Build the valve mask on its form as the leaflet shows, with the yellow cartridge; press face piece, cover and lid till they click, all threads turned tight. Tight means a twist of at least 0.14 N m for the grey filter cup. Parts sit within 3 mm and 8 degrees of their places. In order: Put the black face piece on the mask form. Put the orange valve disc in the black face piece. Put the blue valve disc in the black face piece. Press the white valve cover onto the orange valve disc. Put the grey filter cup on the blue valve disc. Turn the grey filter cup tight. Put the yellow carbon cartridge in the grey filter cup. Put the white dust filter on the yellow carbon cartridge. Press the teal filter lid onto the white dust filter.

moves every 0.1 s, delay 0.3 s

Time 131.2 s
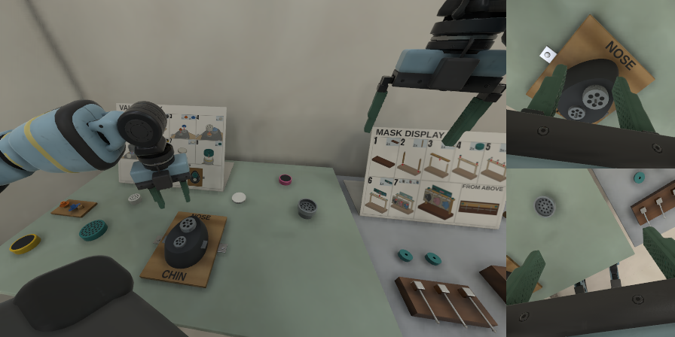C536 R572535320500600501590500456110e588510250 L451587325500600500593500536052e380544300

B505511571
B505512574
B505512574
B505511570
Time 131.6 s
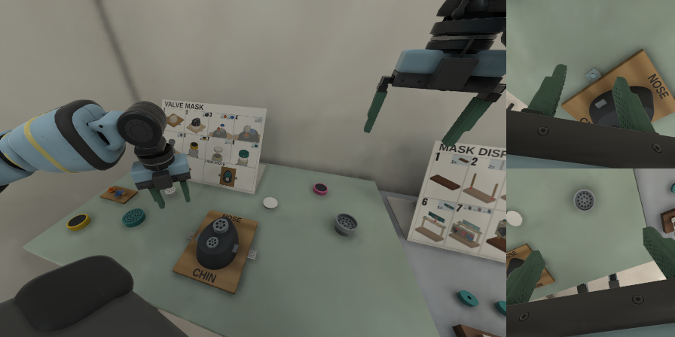C536 R572535320500600500590500456110e590510248 L451587325500600500593500536052e382544301

B505510564
B504509556
B503507545
B502505531
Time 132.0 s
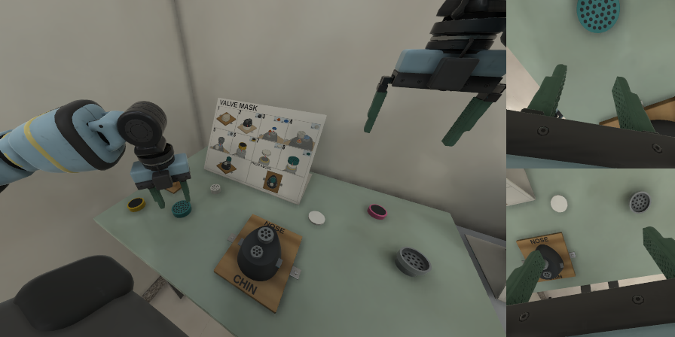C536 R572535320500600500590500456110e590510248 L452587325500600500593500536052e382544300

B501502516
hold
hold
hold
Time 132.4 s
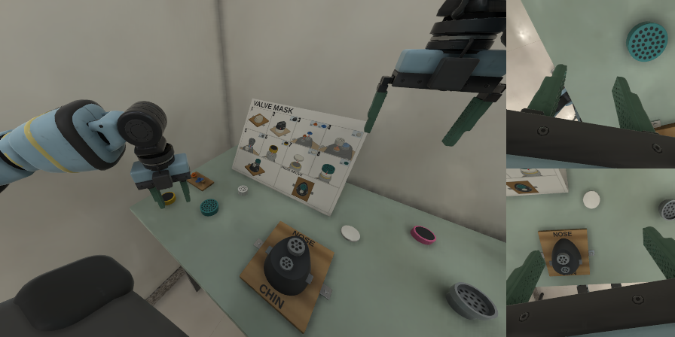C536 R572535320500600500590500456110e588510250 L452587325500600500593500536052e380544299

hold
hold
hold
hold
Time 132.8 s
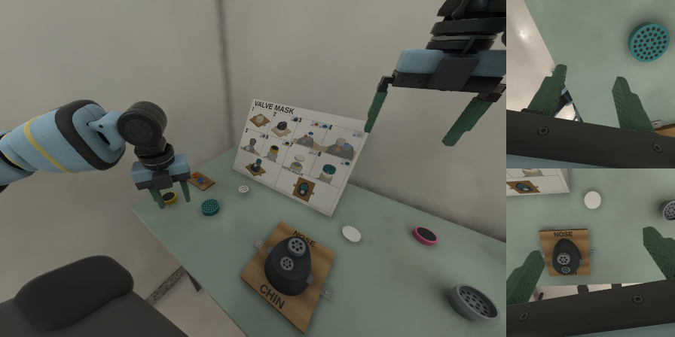C536 R572535320500600500590500456110e588510251 L452587325500600500593500536052e379544298

L499502508500500500478
L497504517
L496506527
L495508535
L494509542
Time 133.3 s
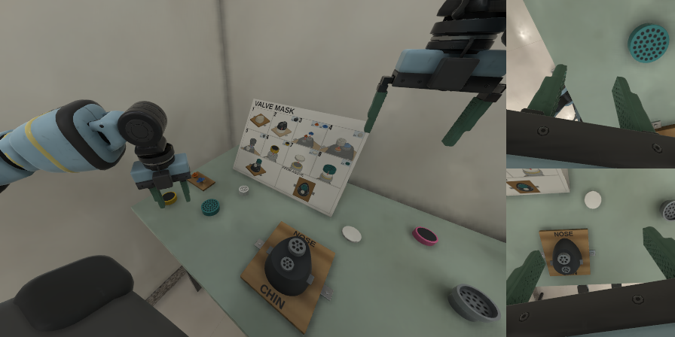C536 R572535320500600500590500456110e588510251 L451587326500600500593500536048e379544299

L494510546
L494510548
L493510548
L493510548e517500513
